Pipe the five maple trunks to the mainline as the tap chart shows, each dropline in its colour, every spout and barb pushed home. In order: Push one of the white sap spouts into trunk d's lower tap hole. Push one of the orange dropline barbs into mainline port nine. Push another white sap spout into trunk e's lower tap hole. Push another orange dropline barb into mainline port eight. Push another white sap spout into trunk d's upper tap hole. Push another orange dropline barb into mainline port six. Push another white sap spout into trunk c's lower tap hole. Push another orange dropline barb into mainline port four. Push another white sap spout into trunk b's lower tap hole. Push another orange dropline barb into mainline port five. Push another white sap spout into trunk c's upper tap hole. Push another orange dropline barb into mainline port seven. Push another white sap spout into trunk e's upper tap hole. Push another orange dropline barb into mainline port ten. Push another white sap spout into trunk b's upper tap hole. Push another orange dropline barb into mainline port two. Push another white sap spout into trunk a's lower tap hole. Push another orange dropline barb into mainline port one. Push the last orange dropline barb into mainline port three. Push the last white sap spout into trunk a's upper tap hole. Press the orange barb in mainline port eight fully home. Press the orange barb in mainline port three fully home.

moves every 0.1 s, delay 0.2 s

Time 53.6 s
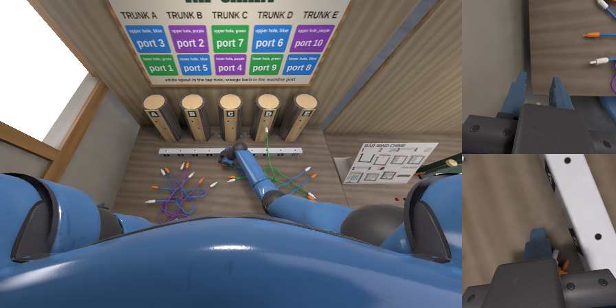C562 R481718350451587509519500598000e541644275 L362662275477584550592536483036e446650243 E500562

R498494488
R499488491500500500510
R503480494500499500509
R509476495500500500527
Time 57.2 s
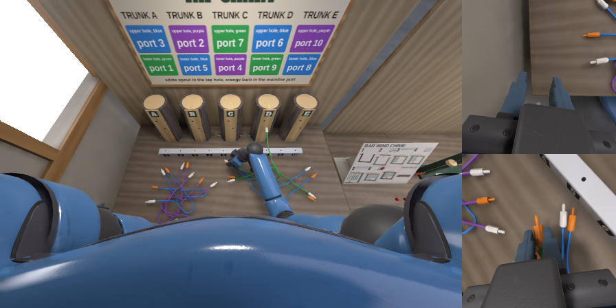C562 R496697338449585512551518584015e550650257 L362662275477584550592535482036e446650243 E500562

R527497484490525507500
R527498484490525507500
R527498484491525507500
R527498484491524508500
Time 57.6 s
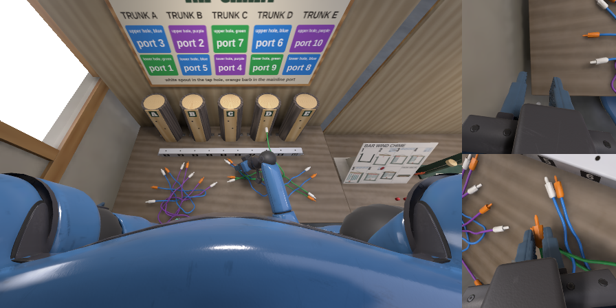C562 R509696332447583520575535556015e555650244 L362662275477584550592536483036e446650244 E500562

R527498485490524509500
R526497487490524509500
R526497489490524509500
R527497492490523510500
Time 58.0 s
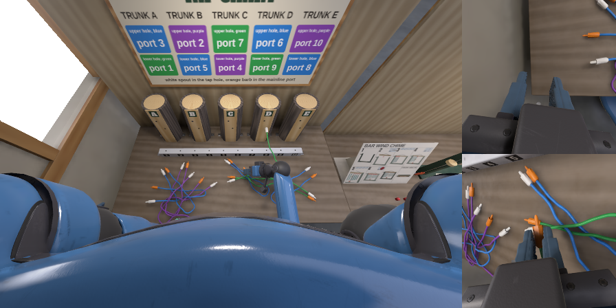C562 R521695325446579528584551519015e555649230 L362662275477584550592536483036e446650243 E500562

R527498494490523511500
R527497499490523511500
R528497505490523511500
R531497513490522512500
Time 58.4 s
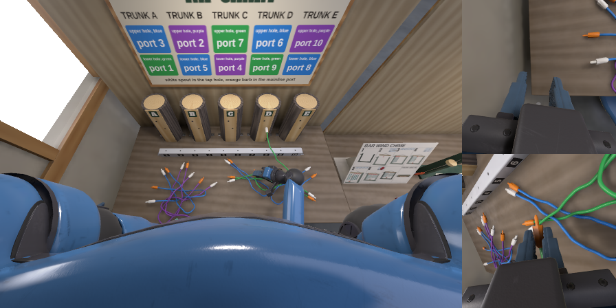C562 R533694322445575535574564480015e551648223 L362662275477584550592536483036e446650243 E500562

R533497518490522513500
R532498516490521513500
R530498511490521514500
R526497507489521514500
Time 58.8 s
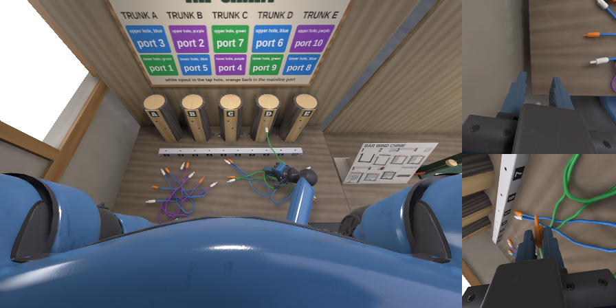C562 R546692328444571543549570448015e547649229 L362662275477584550592536483036e446650243 E500562

R522496505489521515500
R519496503490520515500
R519497504490519516500
R521497509489519516500
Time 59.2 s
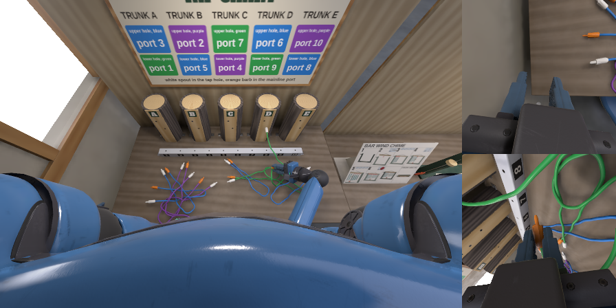C562 R557691331443566549513567426015e548650235 L362662275477584550592536483036e446650243 E500562

R524497513489519517500
R526497515490519517500
R526497515490518517500
R525497516489517518500
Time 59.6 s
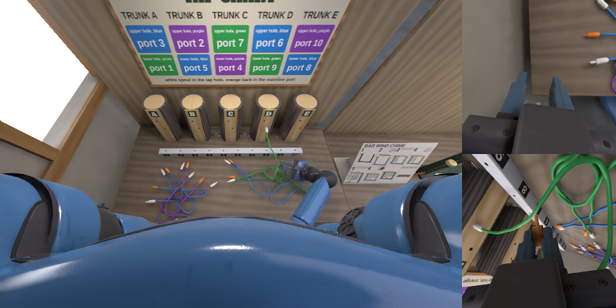C562 R567689336442560556474552418015e550650240 L362662275477584550592535483036e446650243 E500562

R521498518489517519500
R513503521490517518500
R503508524491515517500
R491512525492512514500
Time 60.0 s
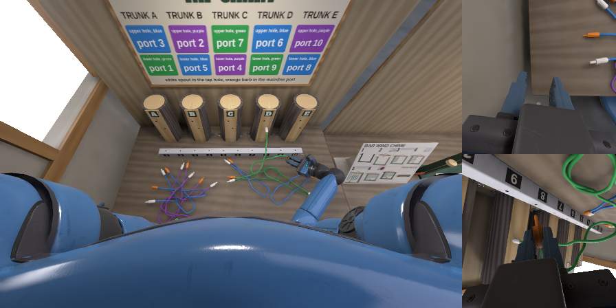C562 R577689344442554562442526423015e556650248 L362662275477584550592536483036e446650243 E500562

R484514524494509511500
R485512519496506508500
R489509513498504505500
R494504506499502502500
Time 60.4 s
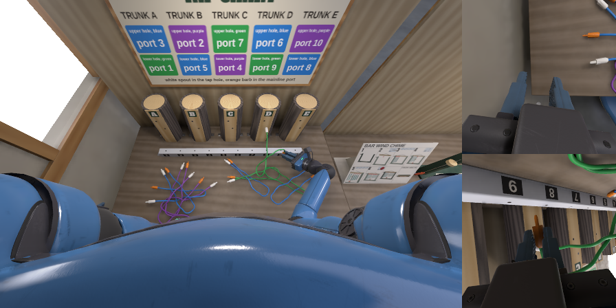C562 R573694354442549565427504432015e560650252 L362662275477584550592536483036e446650243 E500562

hold
hold
hold
R499500500
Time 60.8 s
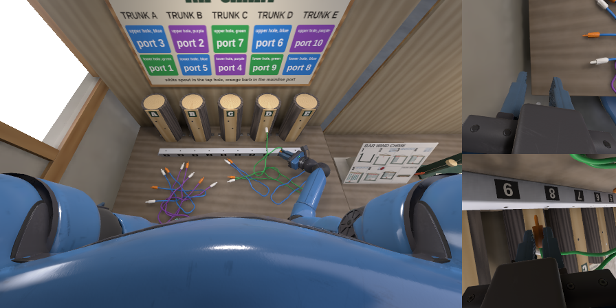C562 R571696357443549566425501434015e560650254 L362662275477584550592536483036e446650243 E500562

hold
hold
hold
hold
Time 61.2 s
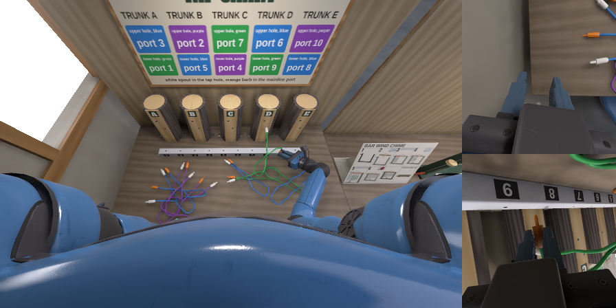C562 R570696357443549566425501434015e560650254 L362662275477584550592536483036e446650243 E500562

hold
hold
hold
hold
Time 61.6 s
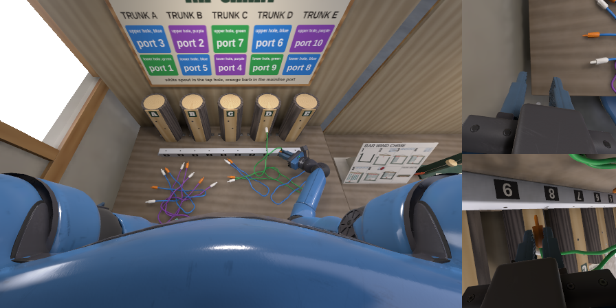C562 R570696357443549566425501434015e560650254 L362662275477584550592536483036e446650243 E500562

hold
hold
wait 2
R505500508
R510501516499500500500
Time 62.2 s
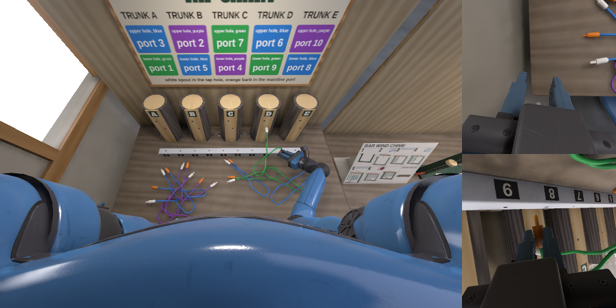C562 R570696357443549566425501434015e560650254 L362662275477584550592536483036e446650243 E500562

R513502522498500500500
R514503524498501500500
R511506518
R506509509499500499500
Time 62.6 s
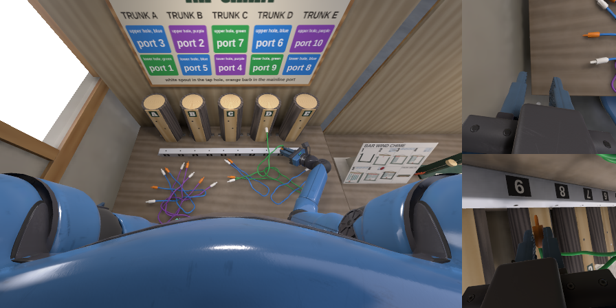C562 R574697363442549565425500434015e564649260 L362662275477584550592536483036e446650244 E500562

R502510503
R500509500
R499509499
R500508500
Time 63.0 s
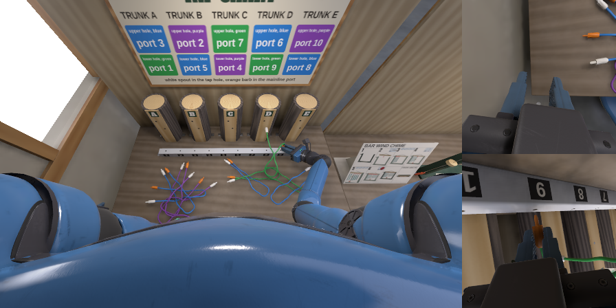C562 R577700368443551565425500434015e568647266 L362662275477584549592536482036e446650243 E500562

R500505500
hold
hold
hold
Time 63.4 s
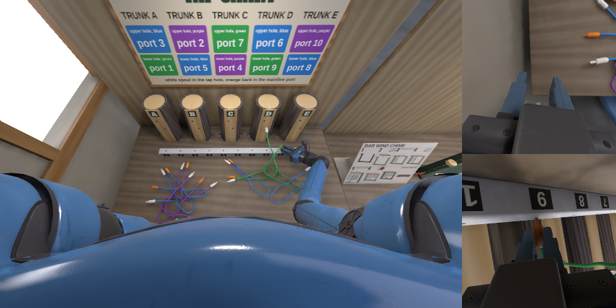C562 R577703368443550565425500434015e569647268 L362662275477584550592536483036e446650244 E500562

hold
R500505500
R500508500
R500511500
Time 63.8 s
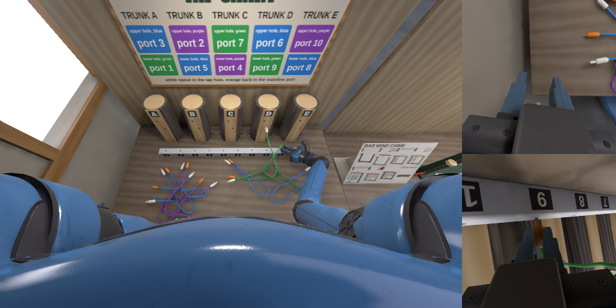C562 R577703368443550565425500434015e569647268 L362662275477584550592536483036e446650244 E500562

R500510500
R500511501
R499513501
R499513501
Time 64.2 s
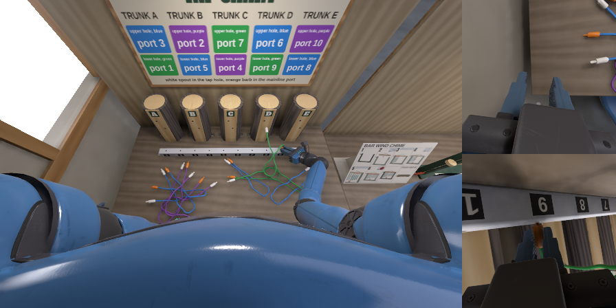C562 R577705369443549565425500434015e570646269 L362663275477584550592536483036e446651244 E500562

R499510501
hold
hold
R499507500
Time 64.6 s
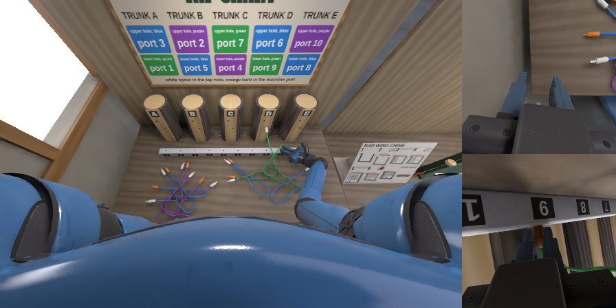C562 R577706369442549566425500434015e571646270 L362663275477584550592535483036e446650244 E500562

R499504500
R500501500
R500499499
hold
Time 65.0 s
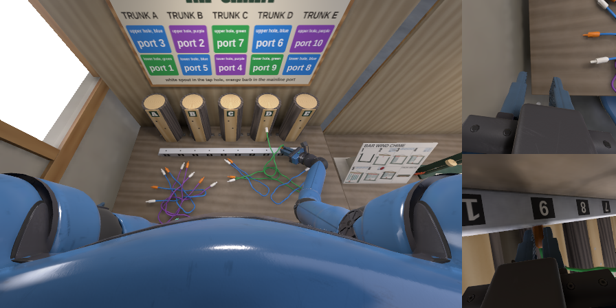C562 R577706369443550565425500434015e570646269 L362662275477584550592535483036e446650244 E500562

R500498500
hold
hold
R500498499500500500515
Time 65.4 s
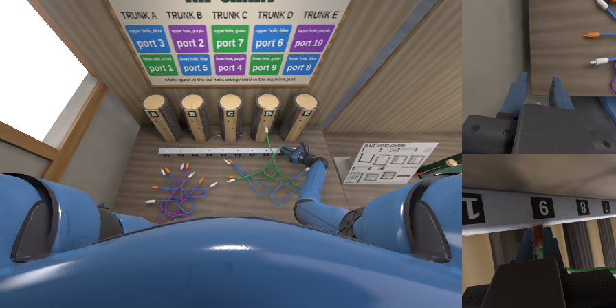C562 R577706368443551565425500434015e569646268 L362662275477584550592536482036e446650243 E500562

hold
hold
hold
hold
hold
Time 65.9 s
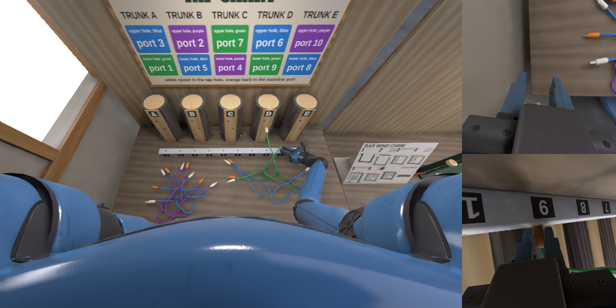C562 R577706368443551565425500434025e569646268 L362662275477584549592536482036e446650243 E500562

R503500496500500500504
R510498488
R517495480
R521491475
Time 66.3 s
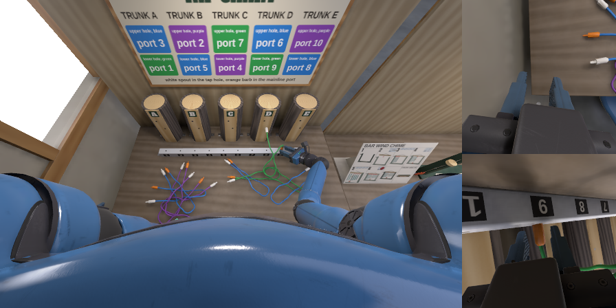C562 R578705367443551565425500434034e569646268 L362662275477584550592536483036e446650243 E500562

R525486471500499498500
R528482466500497493500
R524487470499494485503
R515497480499491477500
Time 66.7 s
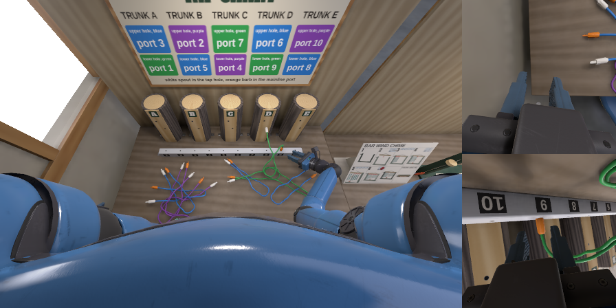C562 R588700355444553564425502433034e569648262 L362662275477584550592536483036e446650244 E500562

R509505489499489473500
R507508493498488472500
R508507494497487472500
R509505494497486472500
